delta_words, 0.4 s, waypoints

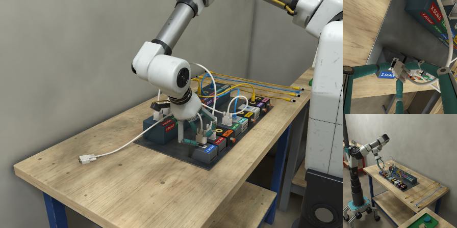R 87 444 831, 31 81 50, 54 -58 61, 37, tips 0 -30 199, 20 8 200, -20 11 200. Base. Camera 532, 0 41 91, 100 0 0

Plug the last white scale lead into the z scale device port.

R down 4 tipaway 1 close 15t500500500i488499497m511497497 B500500500
